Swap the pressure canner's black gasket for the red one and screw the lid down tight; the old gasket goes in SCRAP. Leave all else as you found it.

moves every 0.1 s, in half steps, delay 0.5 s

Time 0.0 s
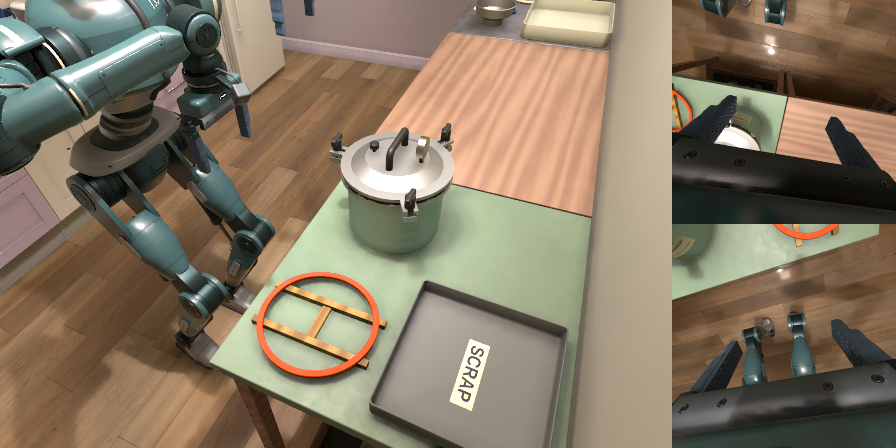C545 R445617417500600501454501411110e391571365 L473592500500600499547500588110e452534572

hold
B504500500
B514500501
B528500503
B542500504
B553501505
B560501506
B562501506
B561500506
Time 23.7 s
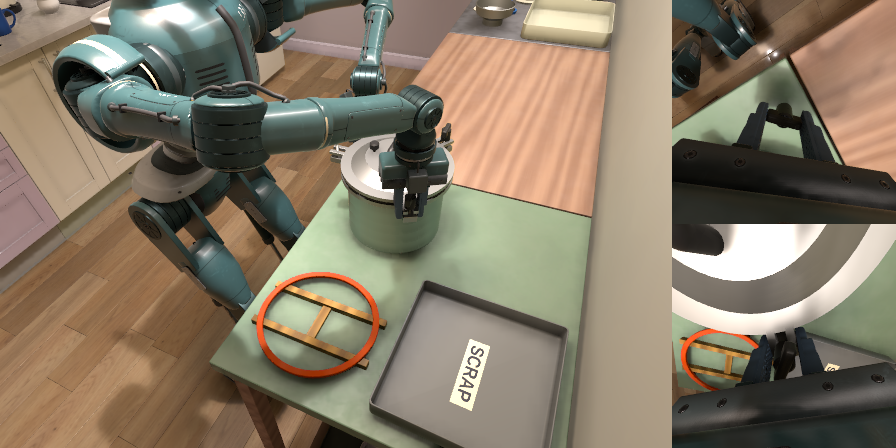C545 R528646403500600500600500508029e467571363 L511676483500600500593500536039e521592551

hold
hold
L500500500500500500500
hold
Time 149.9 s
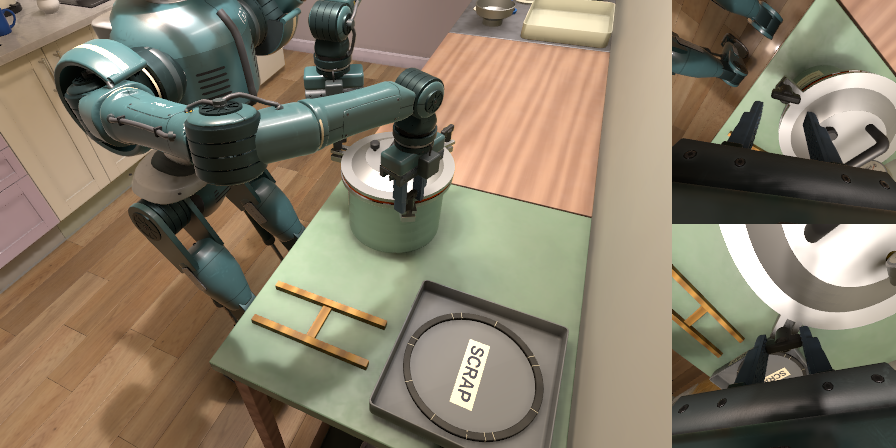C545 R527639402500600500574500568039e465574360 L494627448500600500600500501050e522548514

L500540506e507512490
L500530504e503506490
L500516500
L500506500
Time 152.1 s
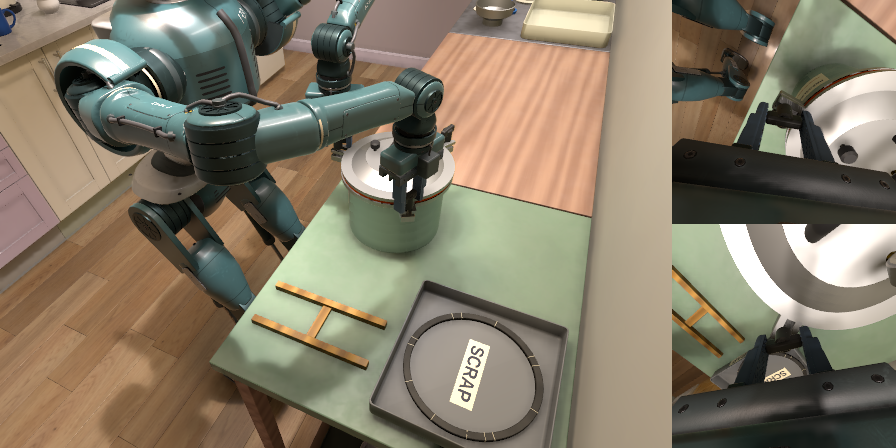C545 R527639402500600500574500568039e465574360 L494638451500600500599500490039e525554513

hold
R500500500500500500500
R500496500 L502494500
R500482500 L500480500
R500458500 L500456500e487476515
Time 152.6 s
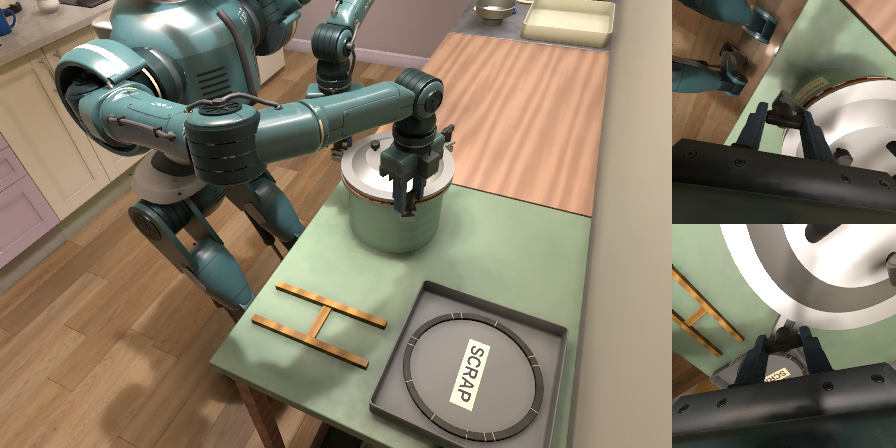C545 R527639402500600500574500567046e465574360 L494638451500600500600500492048e525554513

R500430500 L500428500e481466525
R492412498500500500503 L506410508500500500503e480468541
R474408497 L521410525e479478561
R452422492500500500504 L538426544500500502505e482494579
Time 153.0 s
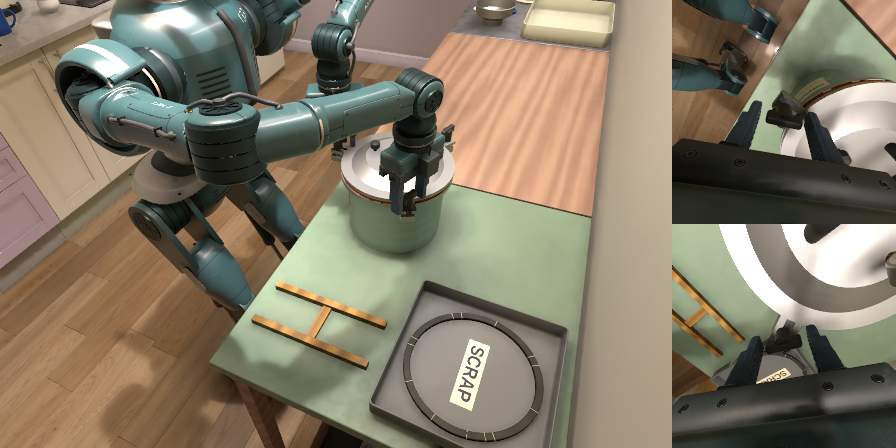C545 R527638402500600500574500567054e465574360 L494637451500600500600500493053e525553514

R427450486 L555454563e485516593
R409474483500500500504 L566480576502500500503e485532597
R399486483 L570492582e481540595
R399490483500500502504 L570494582502500500503e477544589
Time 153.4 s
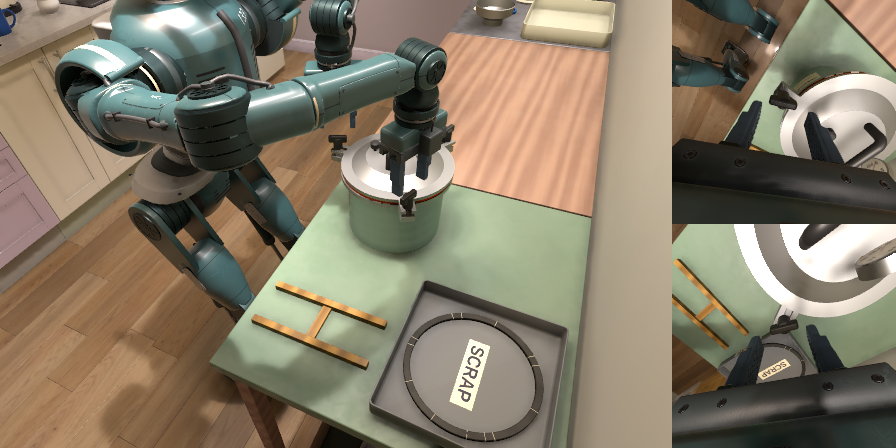C545 R526623402500600500574500567057e462565360 L495621453500600500600500493056e520547523

R401492483 L570496582e474544581
R413496485 L570496580502500498504e472544571
R436496491 L570496580e471542563
R462498494 L562496571e473534551
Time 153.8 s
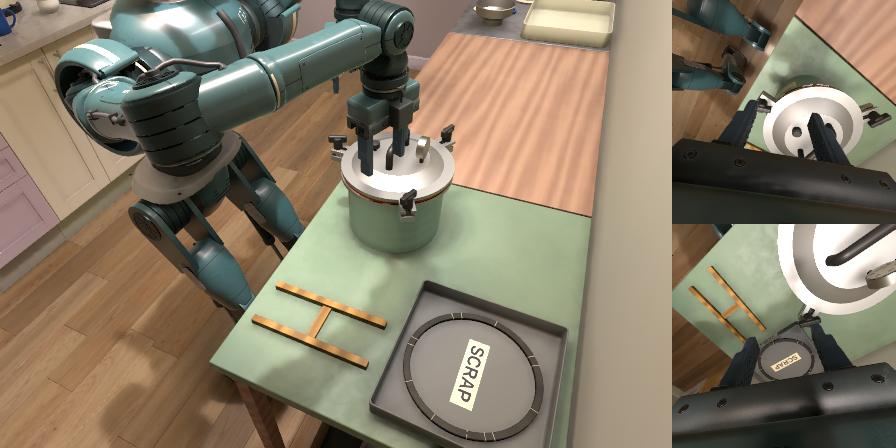C545 R507613399501600500574499567064e449561349 L509612468499600500600500493062e517552543

R484500497 L547498553
R496502498500500502503 L528500532
R500502500 L511500513
L504500504500500500500
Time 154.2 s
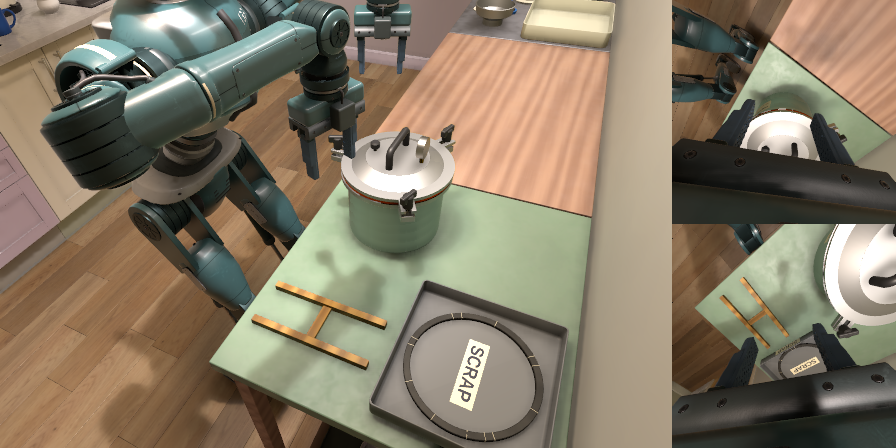C545 R490611396501600500574500567068e436561342 L522611483500600500600500493069e511562559

hold
hold
hold
hold
